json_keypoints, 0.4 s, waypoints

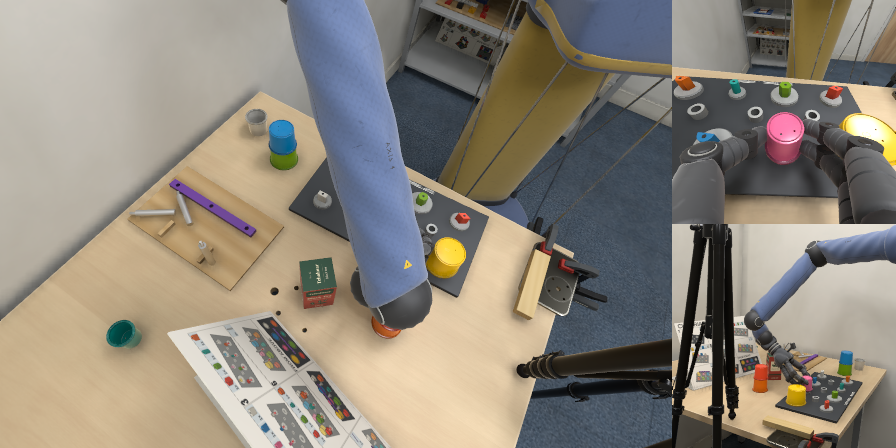R 434 -479 66, -71 37 -59, 46 89 1, 40, tips 0 -32 176, 15 31 178, -15 31 178. Base. Camera 831 -668 783, -49 4 -87, -4 100 7
{"arm": {"points": [519.7, -523.0, 137.0, 420.3, -505.4, 65.6, 447.6, -451.9, 66.0], "thumb": [0.0, -31.7, 176.4], "index": [15.2, 30.5, 177.9], "middle": [-15.2, 31.2, 177.8]}, "base": [0.0, 0.0, 0.000]}

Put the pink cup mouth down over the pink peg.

{"arm": {"points": [520.2, -522.9, 133.2, 424.2, -499.0, 61.6, 445.0, -458.4, 61.9], "thumb": [0.0, -23.3, 174.1], "index": [15.2, 23.0, 176.1], "middle": [-15.2, 23.7, 176.0]}}
